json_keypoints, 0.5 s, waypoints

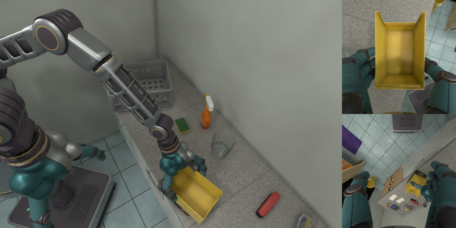R 608 -145 1357, 0 0 -100, 0 100 0, 202, tips 0 -119 232, 37 116 235, 0 116 235, -37 116 235. L 933 73 1027, 37 -19 -91, -47 -88 -1, 142, tips 0 89 232, 37 -82 235, 0 -81 235, -37 -81 235. Camera 929 -269 1962, -13 60 -79, 97 23 2
{"right": {"points": [608.6, -144.7, 1476.9, 608.5, -255.6, 1357.0, 608.3, -33.9, 1356.8], "thumb": [0.0, -119.1, 232.1], "index": [36.8, 116.4, 234.7], "middle": [0.0, 116.4, 234.7], "ring": [-36.8, 116.4, 234.7]}, "left": {"points": [888.5, 95.7, 1136.3, 894.9, 1.0, 1026.8, 971.2, 144.3, 1027.7], "thumb": [0.0, 89.4, 231.6], "index": [36.8, -81.7, 234.6], "middle": [0.0, -81.3, 234.6], "ring": [-36.8, -81.0, 234.6]}}

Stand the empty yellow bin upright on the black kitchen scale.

{"right": {"points": [608.4, -144.8, 1477.0, 608.3, -255.8, 1357.1, 608.2, -34.1, 1356.9], "thumb": [0.0, -119.0, 232.1], "index": [36.8, 116.3, 234.7], "middle": [0.0, 116.3, 234.7], "ring": [-36.8, 116.3, 234.7]}, "left": {"points": [887.5, 97.3, 1135.6, 898.0, 8.9, 1026.5, 967.4, 139.0, 1027.4], "thumb": [0.0, 63.9, 232.2], "index": [36.9, -66.7, 234.6], "middle": [0.0, -66.3, 234.5], "ring": [-36.9, -66.4, 234.6]}}
